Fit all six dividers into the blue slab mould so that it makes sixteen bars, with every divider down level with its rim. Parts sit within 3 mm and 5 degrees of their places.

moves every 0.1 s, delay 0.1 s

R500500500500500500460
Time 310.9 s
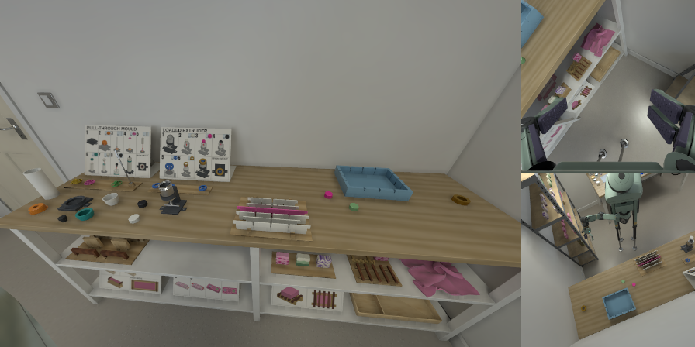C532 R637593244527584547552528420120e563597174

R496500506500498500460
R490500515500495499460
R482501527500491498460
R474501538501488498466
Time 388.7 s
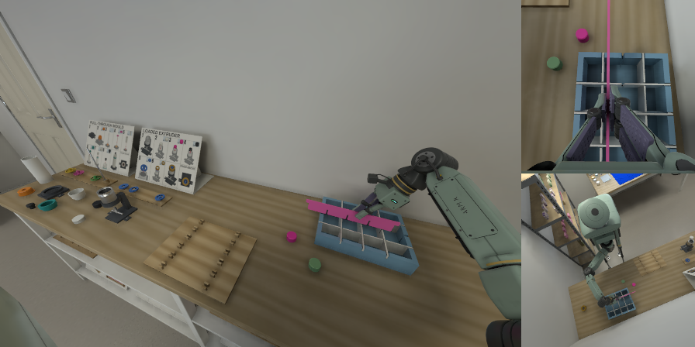C532 R591608360458589517538500592003e595580266

R537504506
R525508505
R513513503
R505515502
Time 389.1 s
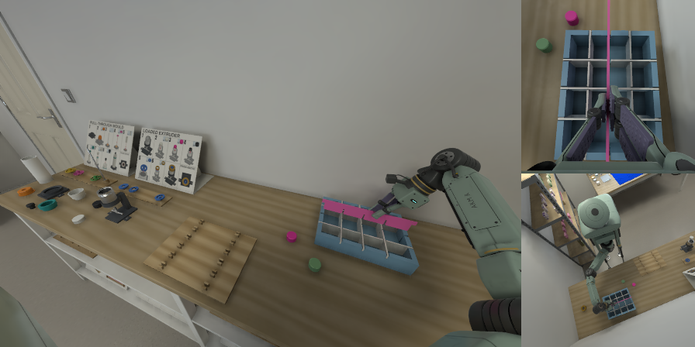C532 R603611362459589517538500592003e594579270

R502511501
R500506500
hold
hold
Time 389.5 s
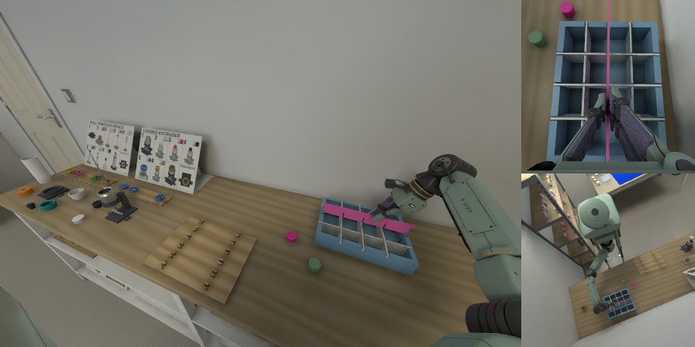C532 R603615362459590517539499592003e594581271

hold
R500503500
R500506501499500500500
R500509501
R499510500
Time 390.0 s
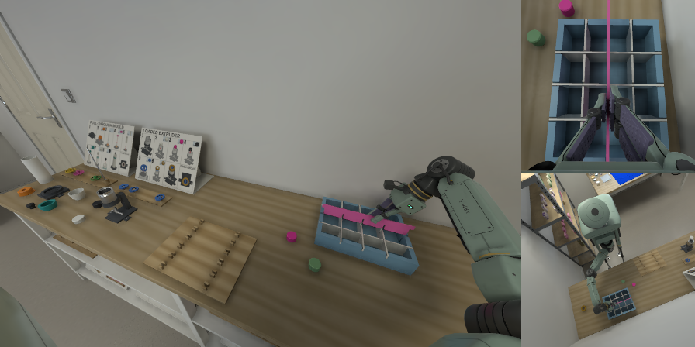C532 R603617362459590517539500592003e594582271

R500514499
R501518500
R500519500
R500517500
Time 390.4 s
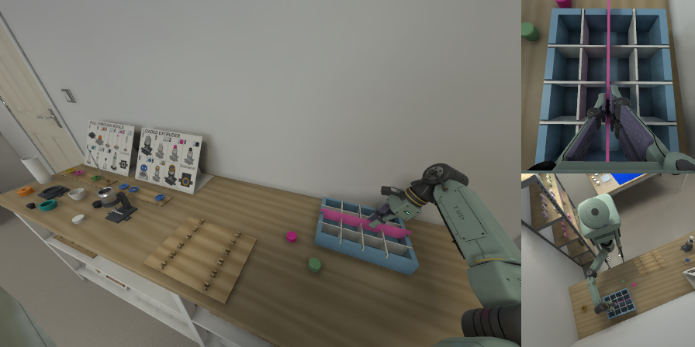C532 R603623362459590517539500592003e594585270

R500513500
R500509500
R500505500
hold
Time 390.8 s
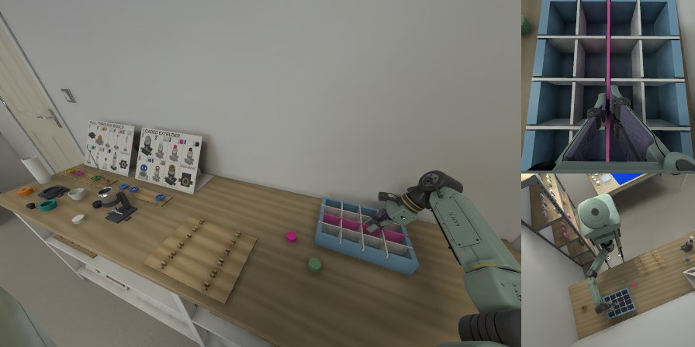C532 R603628362459590517539500592003e594588269

hold
R500501500500500500510
R500501500500500500508
hold
hold
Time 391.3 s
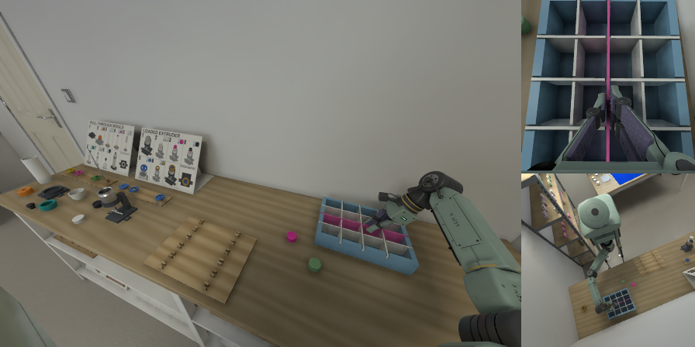C532 R603628362459590517539500592012e594588269

hold
hold
R500495500500500500510
R500486500
R500473500500500500540
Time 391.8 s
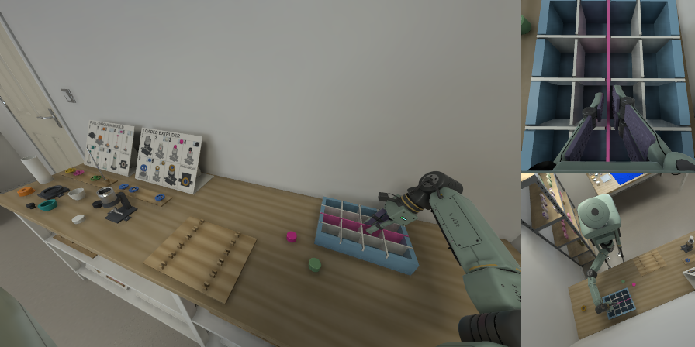C532 R603627362459590517539500592017e594587269

R500461500500500500540
R497454499500500500540
R492451498500500500540
R485455496500500500540
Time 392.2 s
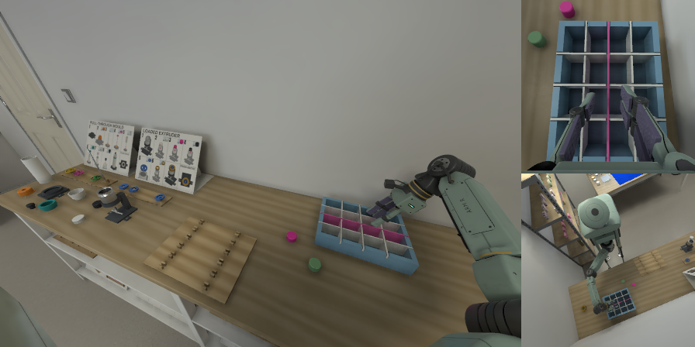C532 R603612362459590517539500592046e594580271

R478459493500500500540e501478494
R476465492500500501540e501476491
R478472493499500501540
R483478495499500500539
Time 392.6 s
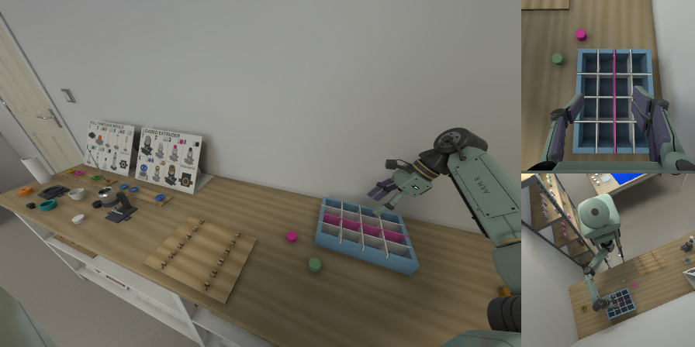C532 R593593359459590517539500592086e594568267

R488484497
R492490498
R496495499
hold
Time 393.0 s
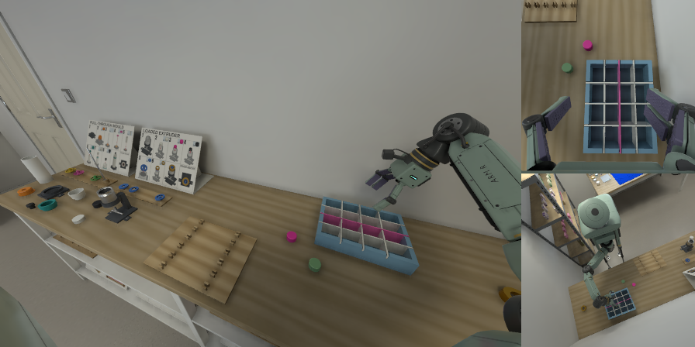C532 R589587358460590517539501592116e593566266

hold
hold
hold
hold
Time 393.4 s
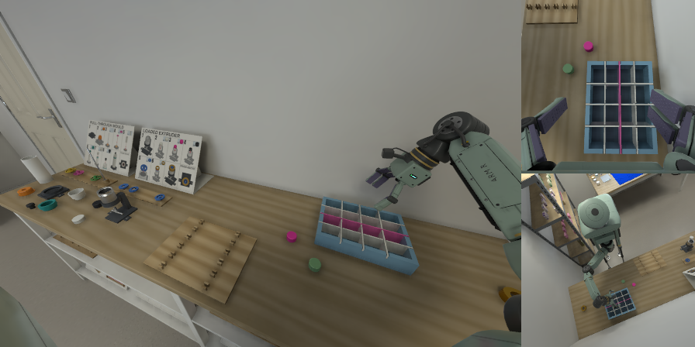C532 R589587358459590516539501592120e593566266

hold
hold
hold
hold
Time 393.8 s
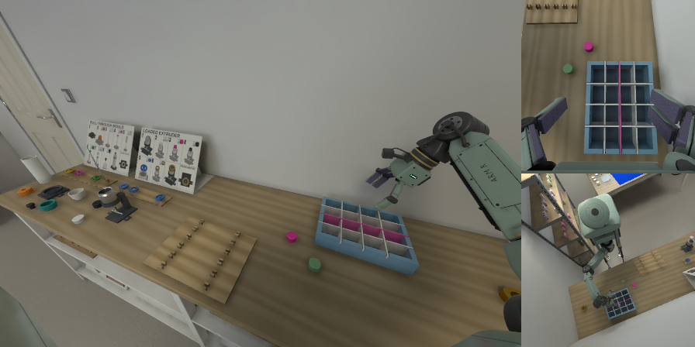C532 R589587358459590516539501592120e593566266

done
